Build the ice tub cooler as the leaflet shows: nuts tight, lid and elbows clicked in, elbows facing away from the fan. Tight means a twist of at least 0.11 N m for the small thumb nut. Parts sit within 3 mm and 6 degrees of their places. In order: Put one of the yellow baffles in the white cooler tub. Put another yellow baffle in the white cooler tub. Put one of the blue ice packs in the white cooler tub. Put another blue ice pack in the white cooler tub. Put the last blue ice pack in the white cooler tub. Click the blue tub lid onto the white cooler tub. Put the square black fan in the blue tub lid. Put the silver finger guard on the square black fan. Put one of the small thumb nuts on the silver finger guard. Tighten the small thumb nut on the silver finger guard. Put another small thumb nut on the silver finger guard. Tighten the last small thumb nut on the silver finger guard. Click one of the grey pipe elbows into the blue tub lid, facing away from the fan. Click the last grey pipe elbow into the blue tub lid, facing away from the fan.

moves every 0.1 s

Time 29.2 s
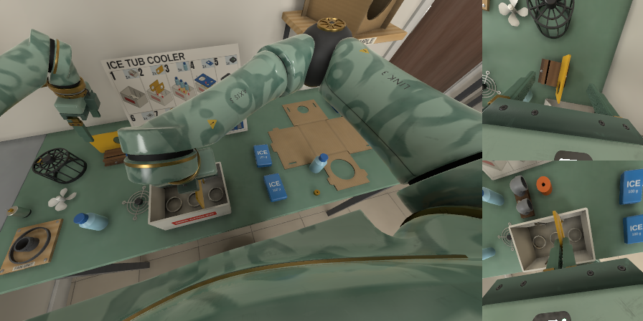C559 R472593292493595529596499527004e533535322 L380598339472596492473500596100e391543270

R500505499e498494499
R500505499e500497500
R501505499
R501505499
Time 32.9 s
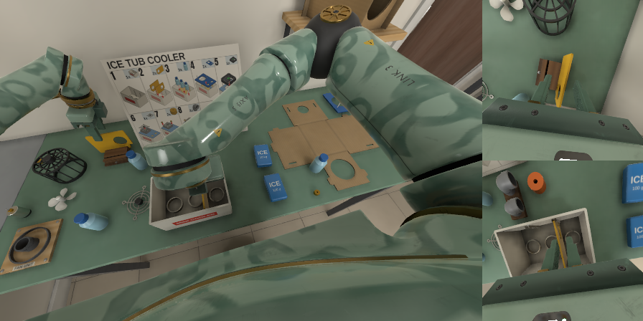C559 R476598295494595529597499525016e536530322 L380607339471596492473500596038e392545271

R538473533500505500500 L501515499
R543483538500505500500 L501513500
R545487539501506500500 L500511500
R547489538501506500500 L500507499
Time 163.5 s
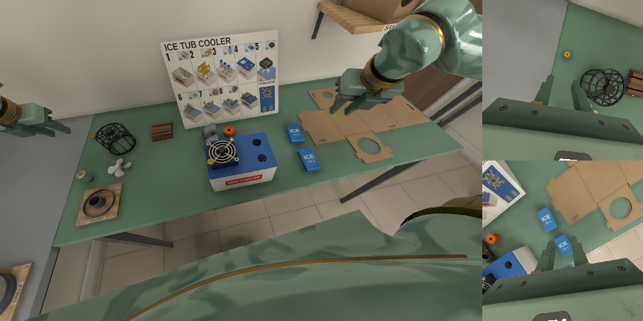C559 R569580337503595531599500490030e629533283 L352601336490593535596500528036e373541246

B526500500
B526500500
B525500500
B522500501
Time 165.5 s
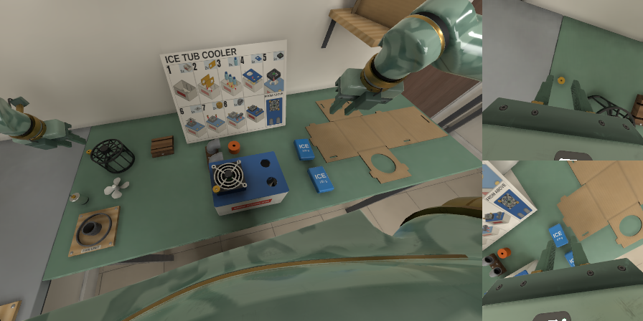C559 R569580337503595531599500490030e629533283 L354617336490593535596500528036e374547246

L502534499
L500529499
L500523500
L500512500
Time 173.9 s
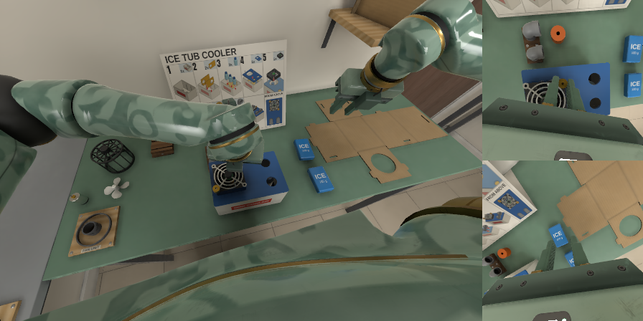C559 R569580337503595531599500490030e629533283 L499595308503593536600500492016e425537289

hold
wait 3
L500500500500500500515
hold
hold
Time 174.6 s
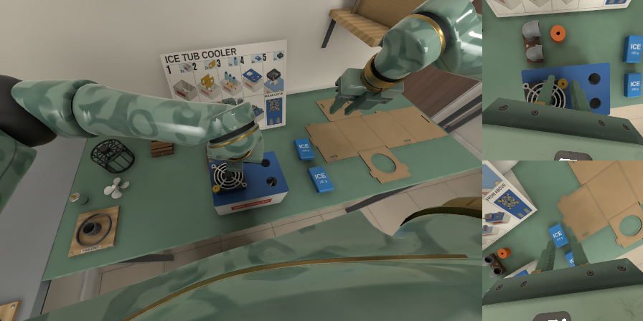C559 R569580337503595531599500490030e629533283 L499595308503593536600500492031e425537289

L500499499
hold
L501498499496500500500
L501498498491498500500
L500499499487480496500
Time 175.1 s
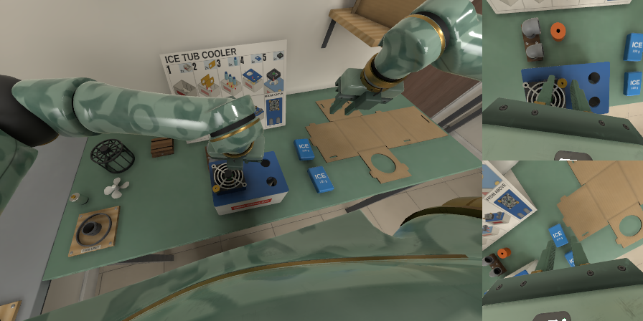C559 R569580337503595531599500490030e629533283 L499595308503595530600499493031e425538289

L500499500487459491500
L500500500487448491500
L500500499487445493500
L500499499487445495500
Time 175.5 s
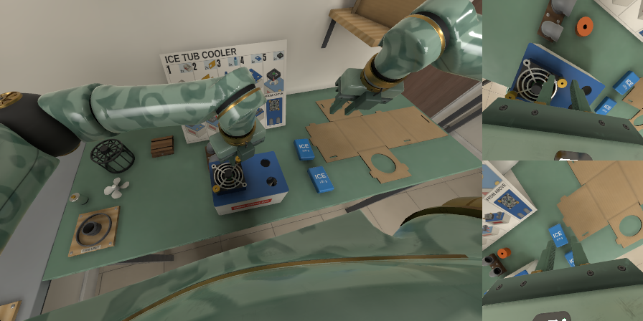C559 R569580337503595531599500490030e629533283 L499595308501599512581493559031e427545289

L500499500488444497500
L500500500492445499500
L500500500497445500500e503506499
L500501499500445500500e502503500
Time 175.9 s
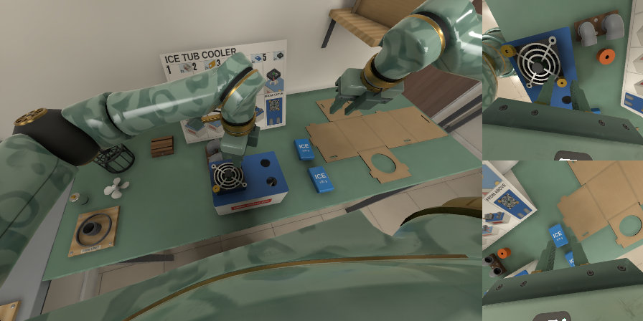C559 R569580337503595531599500490030e629533283 L499595308500600500512500599031e429550288

L500502500501447500500
L500502500500465500500
L500500500500486500500
L500500499
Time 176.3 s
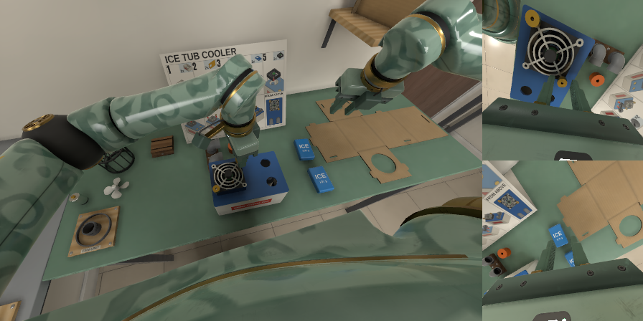C559 R569580337503595531599500490030e629533283 L499595308500600500461500592031e430553288

L500500499500500500500
L500500499500500500469
L499501499
L498502499500503500500
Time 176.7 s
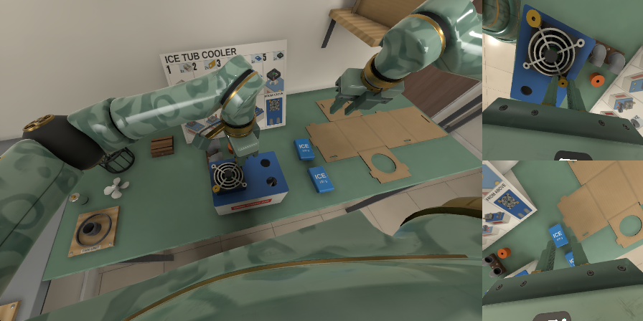C559 R569580337503595531599500490030e629533283 L499595308501600501461500592016e430553288

L498502499500522500500
L498502499500544500500
L498502499500556501500
L498502500500560501500
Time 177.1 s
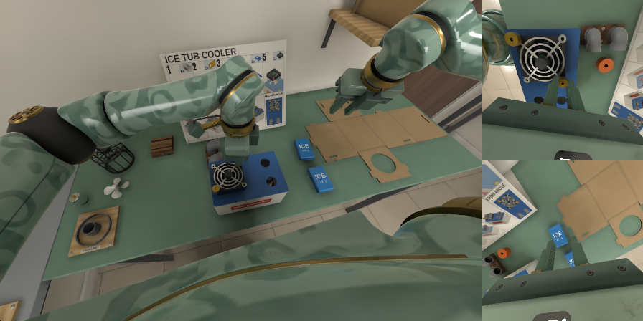C559 R569580337503595531599500490030e629533283 L499596307501600500512500599016e429548289

L498504500500560500500
L499507500500560500500
L499508501501560500500
L499507501501560500500e500490501
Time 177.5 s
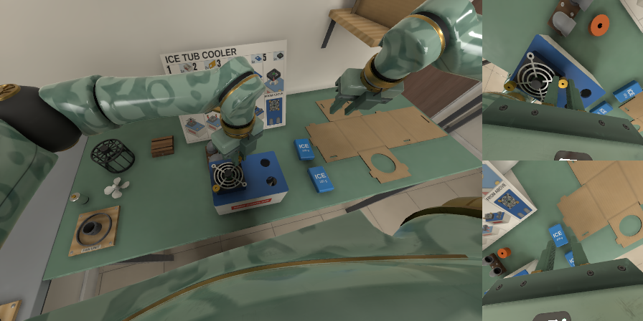C559 R569580338503595531599500490030e629533283 L499596308500600500584500555016e428541290

L499507501501560500500
L499506501500560500500
L500506501500560500500
L500506501500560500500
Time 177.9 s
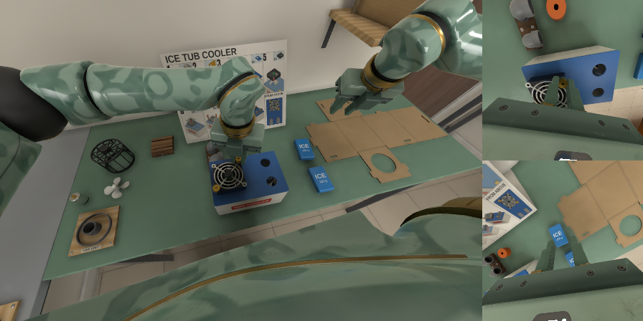C559 R569580337503595531599500490030e629533283 L499596307500600500596500472016e428534290

L501506501500560499500
L501506501500560499500
L501506501501560499500
L501506500500560499500
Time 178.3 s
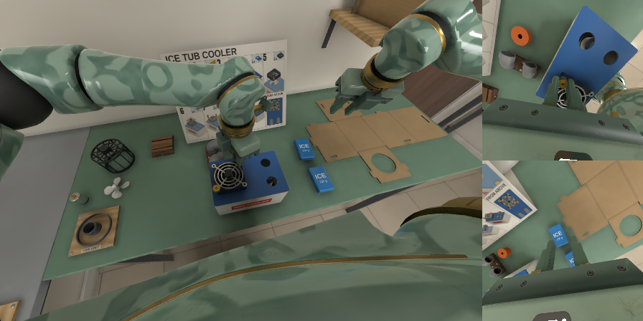C559 R569579337503595531599500490030e629533283 L499596308500600500541500409016e429528290

L502506500500560499500
L502506500500560500500e503496500
L502506499500560500500
L502506499500560499500
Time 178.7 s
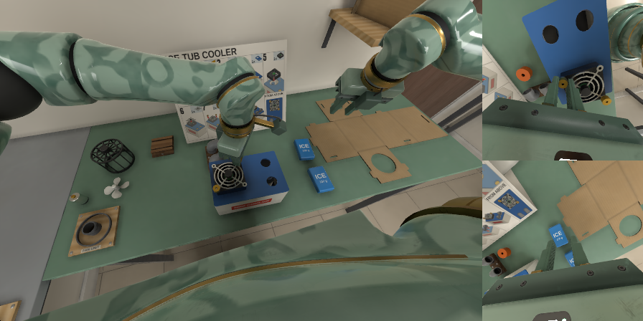C559 R569579337503595531599500490030e629533283 L499596308500600501457500410016e430524289

L502506499500560499500
L501506498500561500500
L501505498500560500500
L501505498499560500500
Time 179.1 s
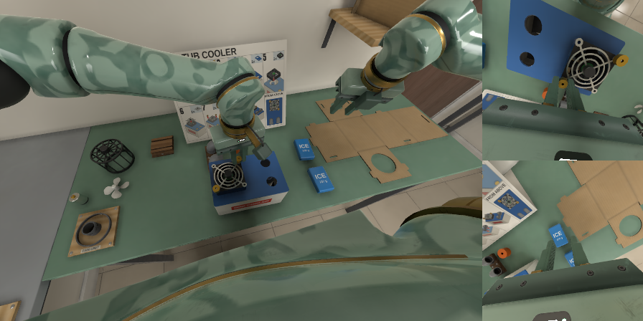C559 R569580337503595531599500490030e629533283 L499596308500600501403500475016e431520289

L501503498499560500500
L500500498500558500500
L500499498500539500500
hold
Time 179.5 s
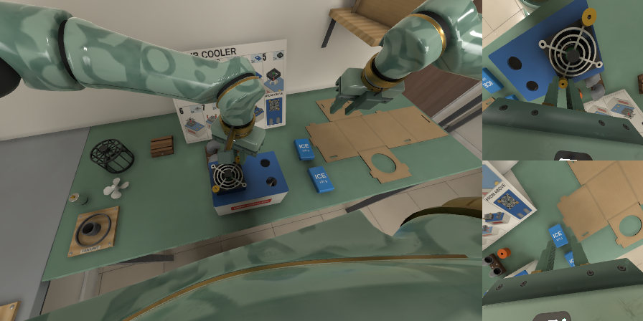C559 R569580337503595531599500490030e629533282 L499596308500600501412500548016e432517288

L500499498500503500500
hold
hold
L500497499500476500515
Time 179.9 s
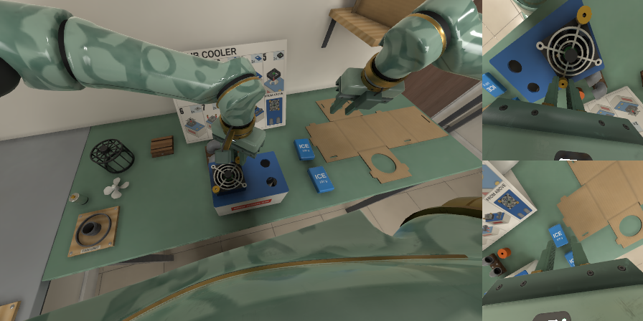C559 R569579337503595531599500490030e629533282 L499596307500600501413500550016e432517288

L500496499500451500500
L500496500499441500500e496507501
L500499500499441500500e495509501
L499500500500440500500
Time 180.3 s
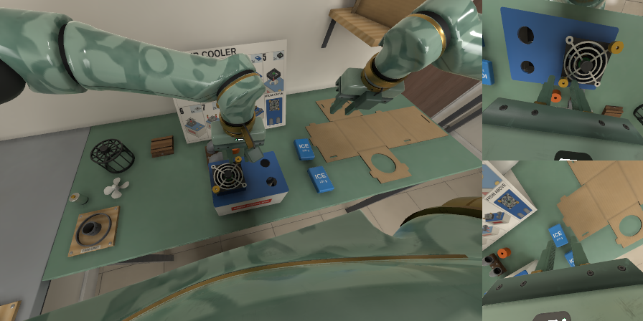C559 R569579337503595531599500490030e629533283 L499595308500600500401500486031e431520289

L500500499500440501500
L500500499500441501500
L500500500500441500500
L500500500500440500500e495511501
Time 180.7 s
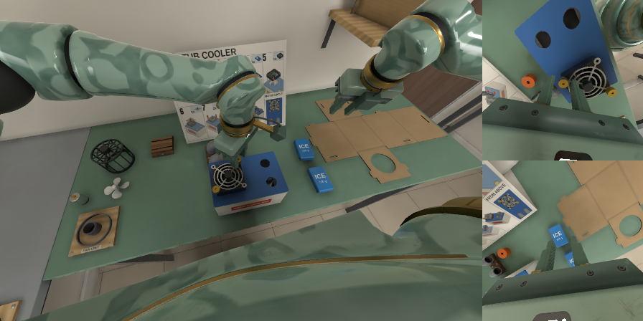C559 R569580337503595531599500490030e629533283 L499595308500600500457500410031e430523289

L500499500500440500500
L500500500500440501500
L500500499500441501500
L500500499500441500500e497514501
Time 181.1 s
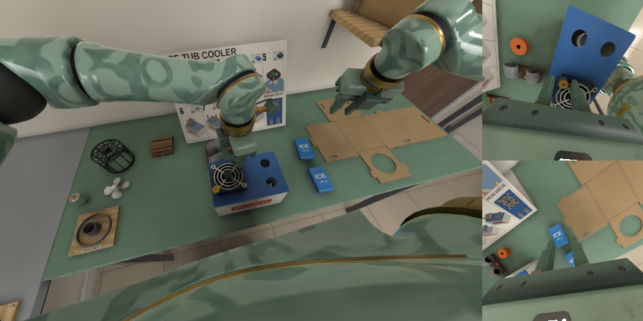C559 R569580337503595531599500490030e629533283 L499595308500600500542500409031e429527290

L500499500500441500500
L499500500500441500500
L500500500500441501500
L500500499500440501500
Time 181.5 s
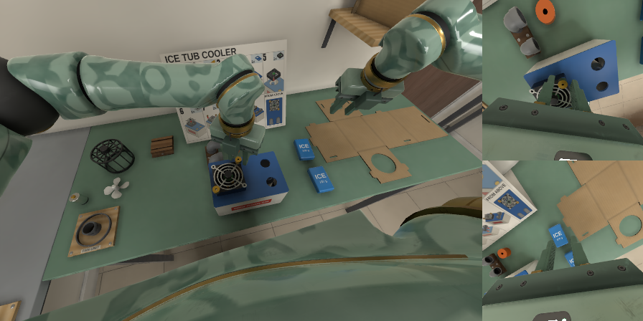C559 R569580337503595531599500490030e629533283 L499595307500600500593500463031e428533290

L500500499500440500500e499517500
L500500499500440500500
L500500500500441500500
L500500500500441501500
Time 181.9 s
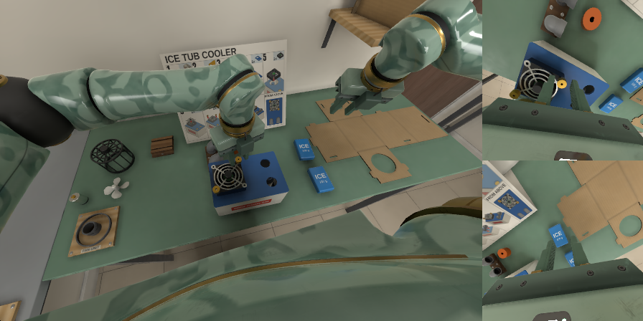C559 R569580337503595531599500490030e629533283 L499595308501600501582499557031e428539290

L500500499500441501500
L500500499500441500500
L500500500500440500500e502520498
L500501500500441500500
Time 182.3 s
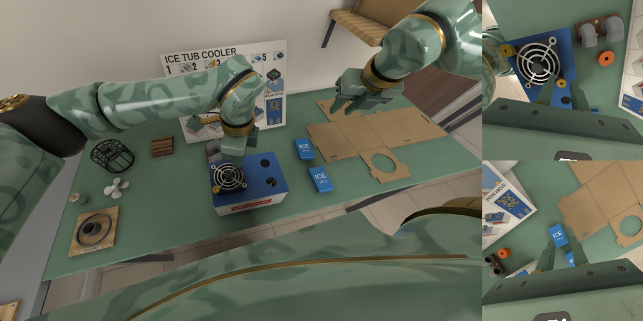C559 R569580337503595531599500490030e629533283 L499595308500600501508499600031e428546289

L500502499500445500500
L500501499500465500500
hold
L500500500500498500500
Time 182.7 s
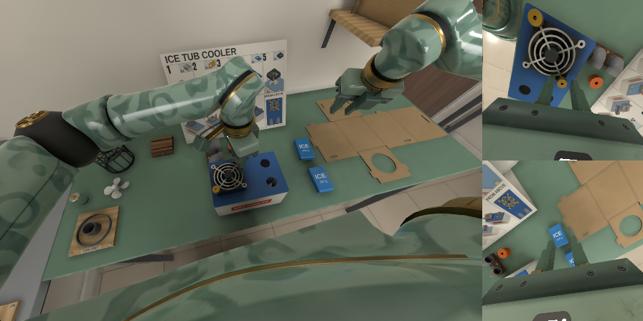C559 R569580337503595531599500490030e629533283 L499596307500600501456500590031e429551288

hold
L500500500500500500469
L500500499
L500500499500505500500
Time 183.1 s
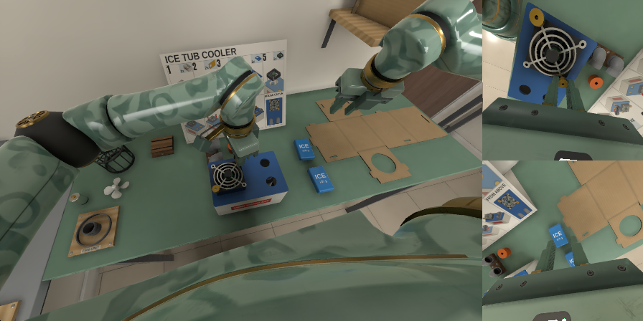C559 R569580337503595531599500490030e629533283 L499596307500600501457500590016e429551288

L499500499500525500500
L499500499500546500500
L499500499500557500500
L500501500500560500500
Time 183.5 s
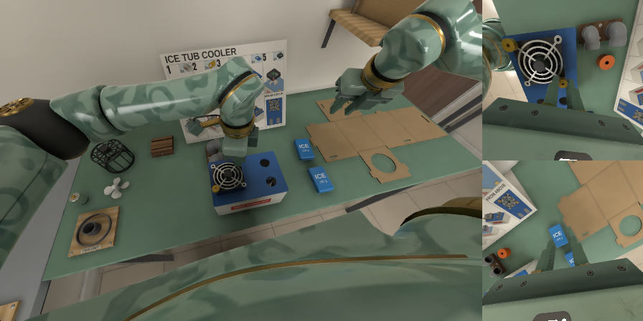C559 R569580337503595531599500490030e629533283 L499596307501600500521500598016e428546289

L500503500500561500500
L500505500500561500500
L500506500501560500500e500490501
L500506501501560500500
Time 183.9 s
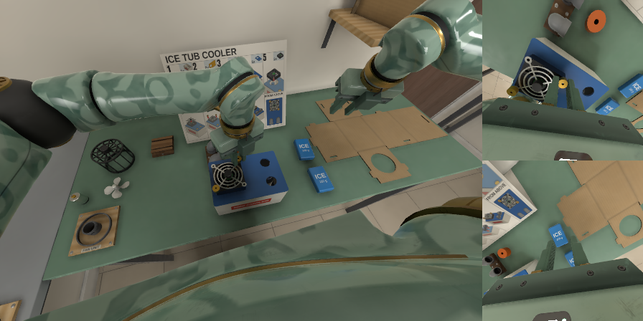C559 R569580337503595531599500490030e629533283 L499596308500600500589500545016e428539290

L500506501500561500500
L500506501500560500500
L501505501501560499500
L501505501501561499500
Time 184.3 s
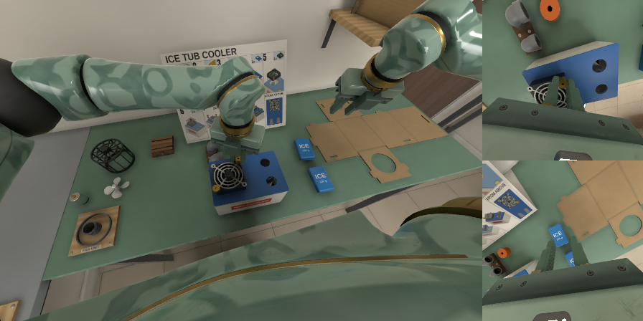C559 R569579337503595531599500490030e629533283 L499596307500600500592500461016e428533290

L501505501500561499500
L502505501500561499500
L502505501500560499500
L501505500501560499500
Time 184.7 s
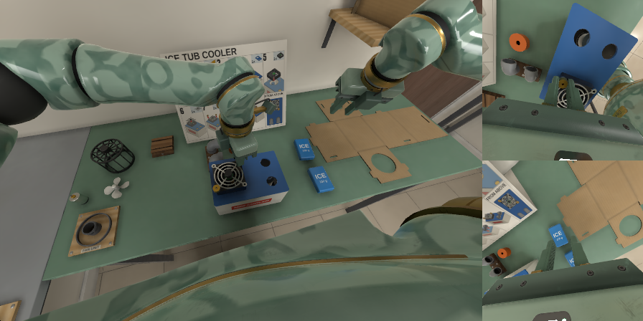C559 R569579337503595531599500490030e629533283 L499596308500600500528500404016e429527290

L502505500501561499500
L502505500500561500500
L502505499500561500500e504497500
L501505499500560499500
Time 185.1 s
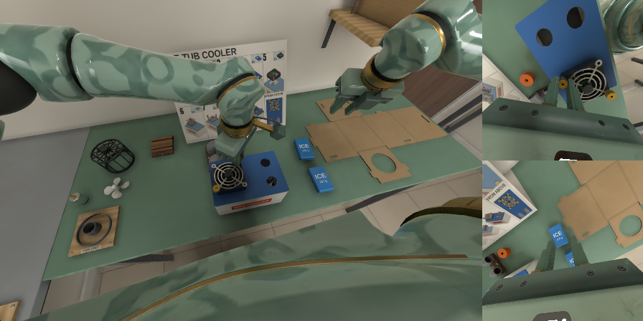C559 R569580337503595531599500490030e629533283 L499596308500600501444501417016e430523289

L501505499500560499500
L501505499500561500500
L501505499500561500500
L501504499500561500500
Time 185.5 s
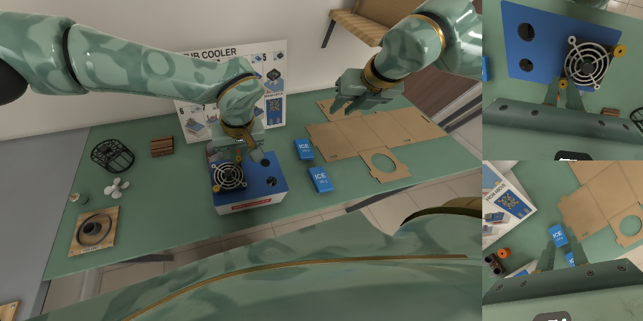C559 R569580337503595531599500490030e629533283 L499596308500600500400500491016e432520289

L501502498500561500500
L500499499500557500500
L500499499500536500500
hold
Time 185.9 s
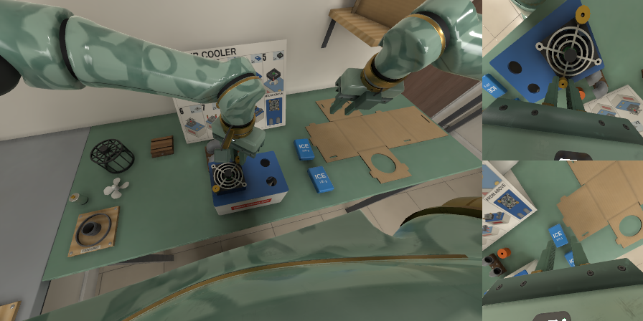C559 R569580337503595531599500490030e629533283 L499596308500600500415500553016e433517288

L500498499500502499500
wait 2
L500499499500500500500
hold
L500497499500487500515
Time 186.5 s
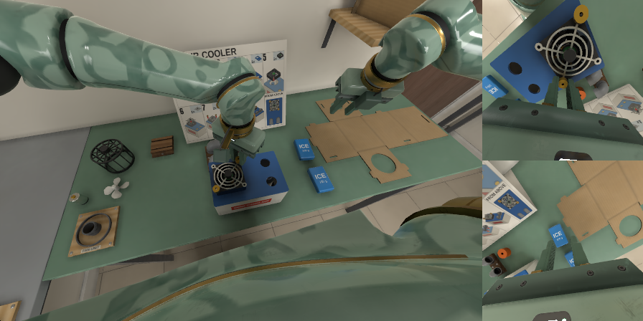C559 R569580337503595531599500490030e629533283 L499596308500600500416500553016e433517288

L500495499500463500500
L500495499500446500500
L499498499500441500500
L500499500499440500500e497510502
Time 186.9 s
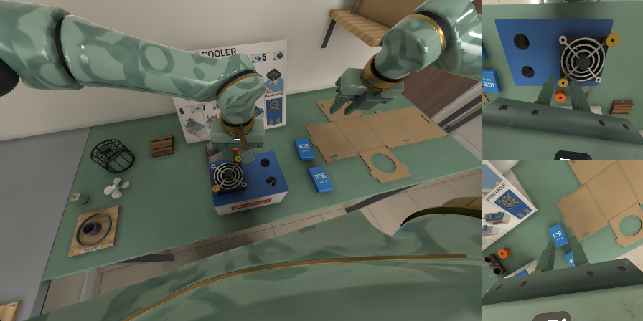C559 R569580337503595531599500490030e629533283 L499595308500600501401500489031e432518288

L500500500499440500500
L499500499500440501500
L500500499500440501500
L500500499500440500500
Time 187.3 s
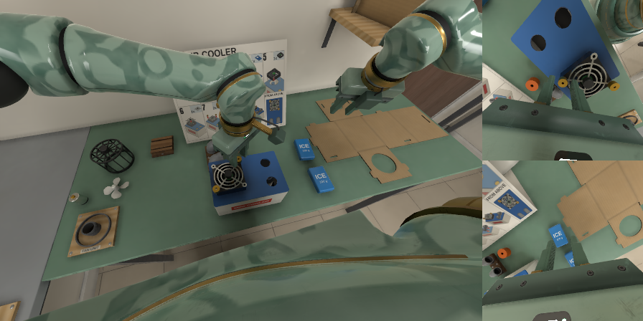C559 R569579337503595531599500490030e629533283 L499594307500600500445500416031e431521289

L500500500500440500500
L500500499500440500500e496512501
L500500500500440501500
L500499499500440501500
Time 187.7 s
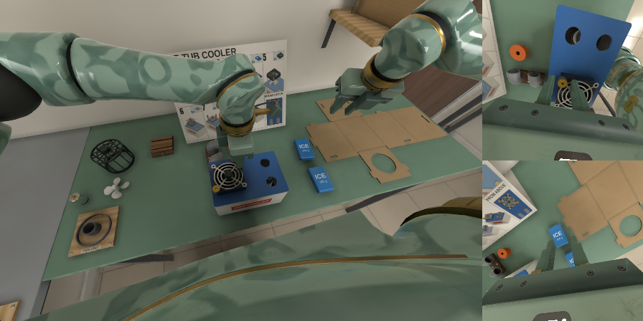C559 R569580337503595531599500490030e629533283 L499595308500600500530500405031e429526289

L500500500500440500500
L500500499500440500500
L499500499500440500500
L500499500500440500500
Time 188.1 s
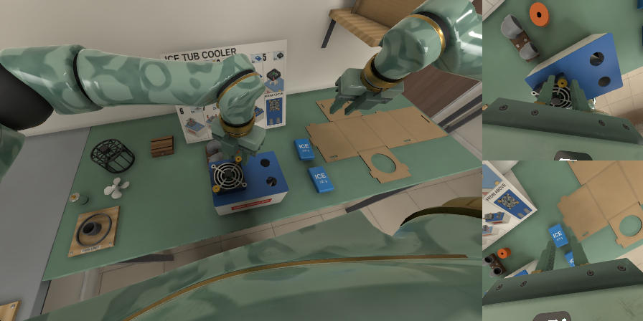C559 R569580337503595531599500490030e629533283 L499595307500600500593500463031e428530290

L500499500500440501500e498516500
L500500499499440501500
L500501499500440500500
L500500499500440500500
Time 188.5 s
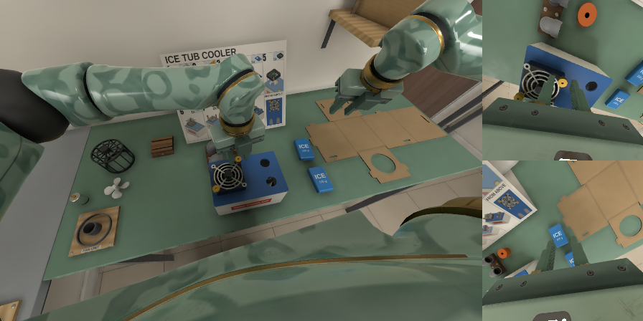C559 R569580338503595531599500490030e629533283 L499595308500600500588500548031e428537290

L500499500500440501500
L500500500500440501500
L500500499500440500500
L500500499500440500500
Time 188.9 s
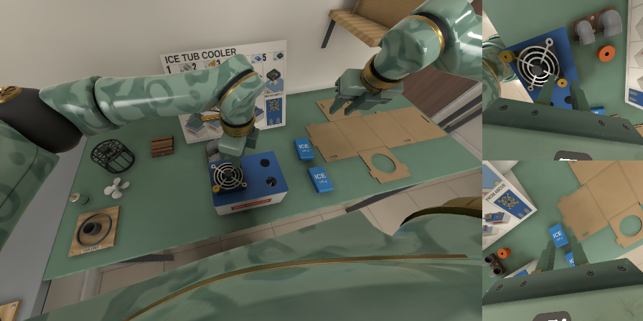C559 R569580337503595531599500490030e629533283 L499595308500600501530499596031e428543289

L499502500500440500500
L500502499500454500500
L500501499500477500500
hold
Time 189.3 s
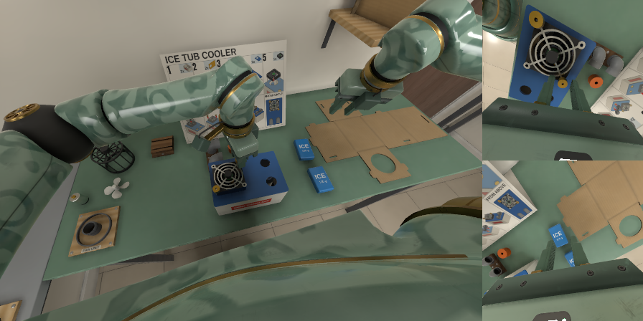C559 R569580337503595531599500490030e629533283 L499596307500600501456500590031e428549289

hold
L501501500500500500469
L501501501500504500500
L500501501500525500500e500497501
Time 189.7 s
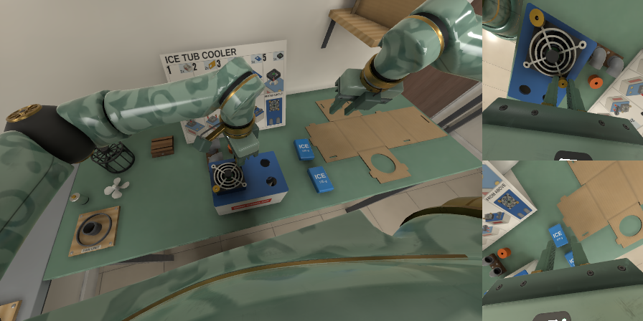C559 R569580338503595531599500490030e629533283 L499596308500600501456500590017e429549289

L500500500500548500500
L500500500500558500500
L500501500500561500500
L499503500500561500500
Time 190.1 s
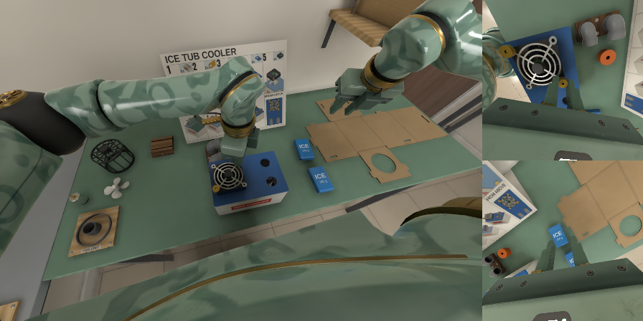C559 R569580337503595531599500490030e629533283 L499596308500600500533500595016e428543290

L499505501501561500500
L499506501501561500500
L500506501500561500500
L500506501500561500500
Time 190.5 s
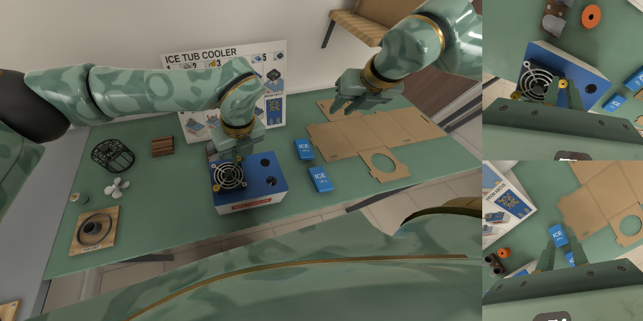C559 R569580338503595531599500490030e629533283 L499596308500600500594500534016e428535290

L500506501500561499500
L500505501501561499500
L501505501501560499500e501493500
L501505501501561499500e502494500
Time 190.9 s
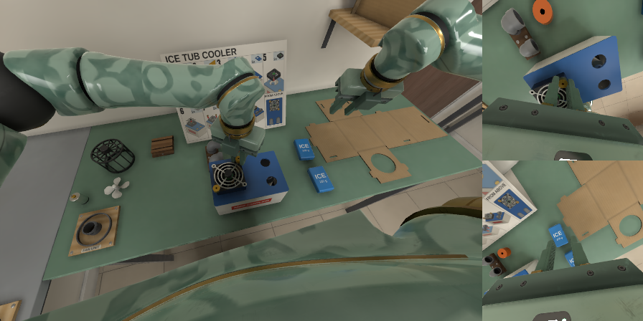C559 R569580337503595531599500490030e629533283 L499596308500600500586500449016e429530290

L501505501500561499500e503493500
L501505501500561499500
L502505501500562499500
L502505500501561499500
